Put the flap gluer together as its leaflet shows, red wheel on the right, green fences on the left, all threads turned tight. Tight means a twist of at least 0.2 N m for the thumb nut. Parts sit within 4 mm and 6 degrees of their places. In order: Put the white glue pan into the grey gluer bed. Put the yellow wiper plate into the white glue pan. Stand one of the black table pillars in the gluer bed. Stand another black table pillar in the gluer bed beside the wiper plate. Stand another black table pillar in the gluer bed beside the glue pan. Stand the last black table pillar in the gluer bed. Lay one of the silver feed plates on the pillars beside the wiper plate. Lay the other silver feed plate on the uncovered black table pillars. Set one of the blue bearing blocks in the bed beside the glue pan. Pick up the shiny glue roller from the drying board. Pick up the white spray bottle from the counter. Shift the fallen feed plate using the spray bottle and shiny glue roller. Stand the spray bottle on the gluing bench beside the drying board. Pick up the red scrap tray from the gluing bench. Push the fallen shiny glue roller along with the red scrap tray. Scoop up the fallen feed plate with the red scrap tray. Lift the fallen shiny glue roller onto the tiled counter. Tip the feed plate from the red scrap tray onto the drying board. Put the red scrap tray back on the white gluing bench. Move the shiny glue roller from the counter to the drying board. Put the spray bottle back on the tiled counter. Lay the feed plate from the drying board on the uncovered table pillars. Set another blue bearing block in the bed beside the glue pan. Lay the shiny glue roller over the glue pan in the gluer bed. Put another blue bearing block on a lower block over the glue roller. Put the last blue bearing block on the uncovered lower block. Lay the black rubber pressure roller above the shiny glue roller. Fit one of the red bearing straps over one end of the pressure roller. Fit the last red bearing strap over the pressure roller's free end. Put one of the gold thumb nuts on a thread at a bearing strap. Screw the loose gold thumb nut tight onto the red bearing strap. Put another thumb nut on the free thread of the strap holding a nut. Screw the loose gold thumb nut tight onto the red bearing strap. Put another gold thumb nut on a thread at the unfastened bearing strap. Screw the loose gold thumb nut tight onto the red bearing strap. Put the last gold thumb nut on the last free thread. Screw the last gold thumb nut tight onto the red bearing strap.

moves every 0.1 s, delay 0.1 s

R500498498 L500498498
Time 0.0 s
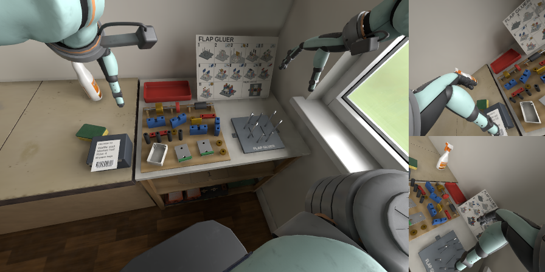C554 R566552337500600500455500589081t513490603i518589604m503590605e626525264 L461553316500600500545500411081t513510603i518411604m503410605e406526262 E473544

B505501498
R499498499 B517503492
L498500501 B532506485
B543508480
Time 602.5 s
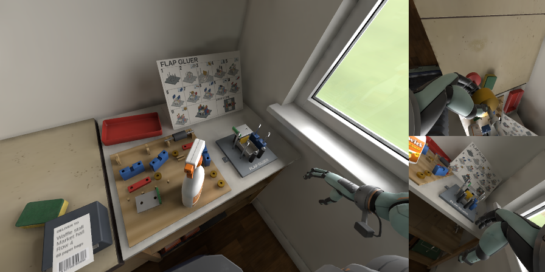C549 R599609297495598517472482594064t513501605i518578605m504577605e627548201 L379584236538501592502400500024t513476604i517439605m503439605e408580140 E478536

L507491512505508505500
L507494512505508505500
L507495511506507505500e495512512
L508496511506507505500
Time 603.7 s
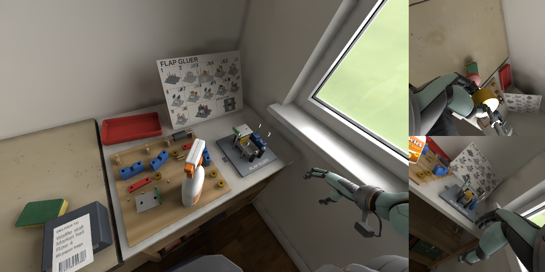C549 R599609297495598517472482594064t513501605i518578605m504577605e627547201 L389578251569490572517406471024t513476604i517439605m503439605e400589155 E478536

L507496510505507505500
L507496510505506505500
L507496509505506505500
L507496509505507505500
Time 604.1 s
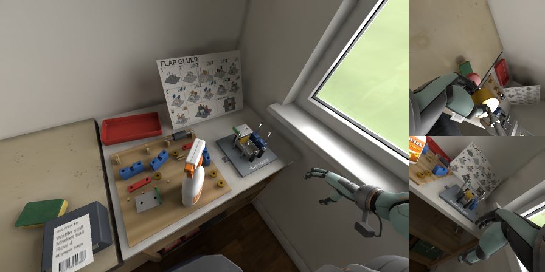C549 R599609297495598517472482595064t513501605i518578605m504577605e627547201 L392577256576491564521409463024t513476604i517439605m503439605e397591160 E478536

L506496509505507505500t501479493i500516496
L507496510505506505500
L507496510506506505500
L507496509507507504500e498509516
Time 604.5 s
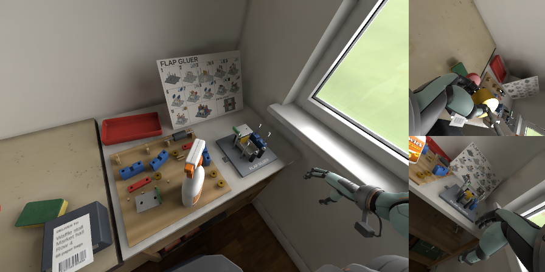C549 R599609297495598517472482595064t513501605i518578605m504577605e627547201 L395577260583493555523414454024t513476604i518439605m503439605e395593166 E478536

L507496509507507503500e499509517
L507497510506506503500e498506516
L507496510506506504500e497505516
L507496510506507504500e496504517
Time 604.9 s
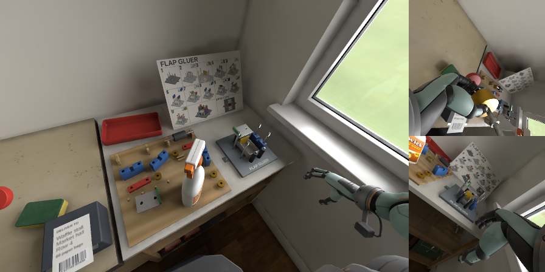C549 R599609297495598517472482594064t513501605i518578605m504577605e627547200 L398576265589493545523420444024t512476604i518439605m503439605e394596173 E478536

L507496510506507505500e496503517
L507497510506507505500e496502517
L508497511505507505500e496502517
L507496511505507506500e496501518
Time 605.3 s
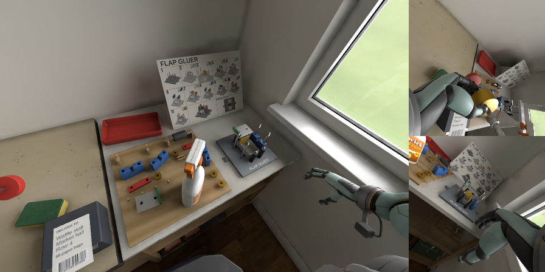C549 R599609296495598517472482595064t513501605i518578605m504577605e627547200 L401575269594497535521427435024t512476604i518439605m503439605e392597180 E478536

L507497510506507507500
L508497510506507507500
L507497510506507506500
L507496510506507506500
